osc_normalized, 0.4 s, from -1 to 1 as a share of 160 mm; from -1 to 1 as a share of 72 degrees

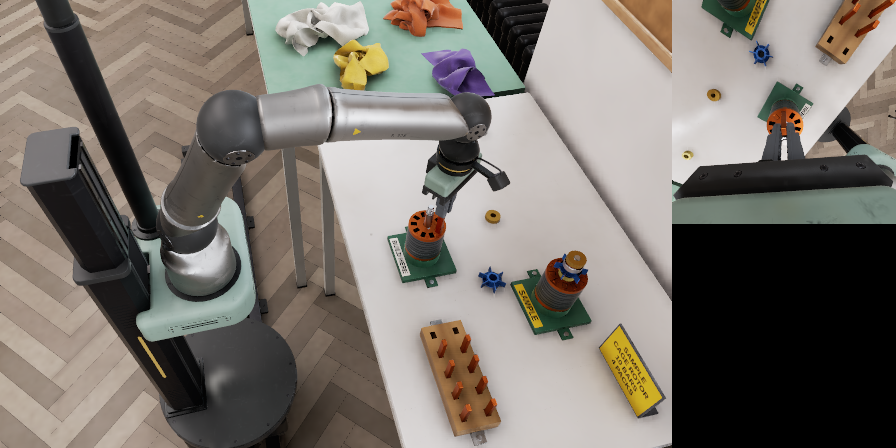R 523 -113 185, 0 0 -100, -82 -57 0, 7. Base. Camera 176 -701 976, 14 60 -79, 97 -23 0

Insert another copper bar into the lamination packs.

[0.000, 0.000, -0.062, 0.000, 0.000, 0.000, 1.00, 0.000, 0.000, 0.000]
